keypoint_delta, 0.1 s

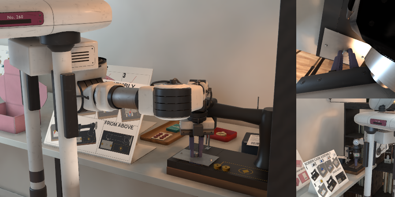R 161 577 1447, 0 100 0, 100 0 3, 17. Base. Camera 1505, 0 26 97, 100 0 0

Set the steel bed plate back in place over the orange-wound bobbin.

R500508500516500500483500500 B500500500
